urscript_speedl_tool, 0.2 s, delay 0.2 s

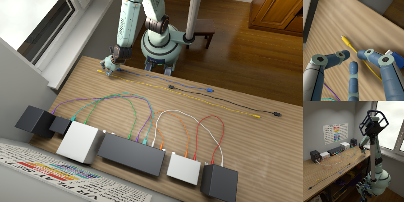R -335 820 604, -60 78 16, 75 63 -20, 17, tips 0 -16 147, 14 8 146, -14 9 147. Base. Camera 1649, -5 91 41, 100 6 0

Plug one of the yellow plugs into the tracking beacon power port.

speedl(in_tool([-0.006, -0.056, 0.071, 0.00, 0.10, 0.12]), a=5)
rq_move(224)
set_thumb([0.000, 0.000, 0.000])
set_index([0.000, 0.000, 0.000])
set_middle([0.000, 0.000, 0.000])
set_base([0.000, 0.000, 0.00])
